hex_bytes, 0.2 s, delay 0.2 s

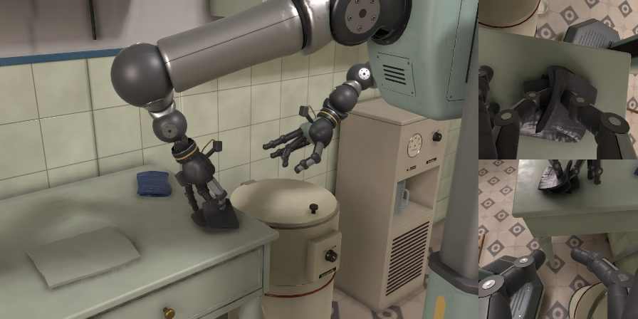R 142 442 1169, -61 65 -46, -61 -2 79, 28, tips 0 -24 145, 23 100 132, 0 22 147, -23 103 129. L -50 501 1049, 45 89 11, 62 -21 -76, 3, tips 0 10 144, 23 -78 146, 0 -11 148, -23 -77 145. Camera 1393, 0 34 94, 100 0 0

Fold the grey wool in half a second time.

7F5803801800800800C618008008008008008008008008008008008007CB7E67E17B77E487BFFF800800800800800800800800800800800800
